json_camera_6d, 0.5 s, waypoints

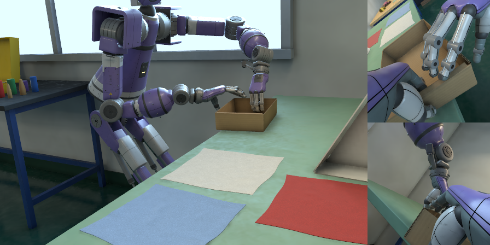R 203 -70 1659, 75 63 21, 66 -73 -16, 96, tips 15 -12 123, 21 104 125, 4 106 125, -13 107 122. L 300 -61 1651, 13 93 36, 37 -38 85, 4, tips 16 -42 123, 21 -60 124, 5 -61 123, -13 -61 120. Base. Camera 1228, -8 -96 -27
{"right": {"position": [0.203, -0.070, 1.659], "rotation": [-0.048, -0.260, 0.964, 0.665, -0.729, -0.163], "gripper": 0.096, "thumb": [0.015, -0.012, 0.123], "index": [0.021, 0.104, 0.125], "middle": [0.004, 0.106, 0.125], "ring": [-0.013, 0.107, 0.122]}, "left": {"position": [0.300, -0.061, 1.651], "rotation": [-0.922, -0.021, 0.387, 0.365, -0.378, 0.850], "gripper": 0.004, "thumb": [0.016, -0.042, 0.123], "index": [0.021, -0.060, 0.124], "middle": [0.005, -0.061, 0.123], "ring": [-0.013, -0.061, 0.120]}, "base": [0.000, 0.000, 0.000]}

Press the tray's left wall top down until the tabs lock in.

{"right": {"position": [0.205, -0.063, 1.661], "rotation": [-0.049, -0.261, 0.964, 0.666, -0.728, -0.164], "gripper": 0.096, "thumb": [0.015, -0.012, 0.123], "index": [0.021, 0.105, 0.124], "middle": [0.004, 0.106, 0.125], "ring": [-0.013, 0.107, 0.122]}, "left": {"position": [0.301, -0.051, 1.656], "rotation": [-0.923, -0.028, 0.385, 0.365, -0.386, 0.847], "gripper": 0.000, "thumb": [0.020, -0.071, 0.107], "index": [0.020, -0.043, 0.117], "middle": [0.005, -0.055, 0.121], "ring": [-0.013, -0.059, 0.120]}, "base": [0.000, 0.000, 0.000]}
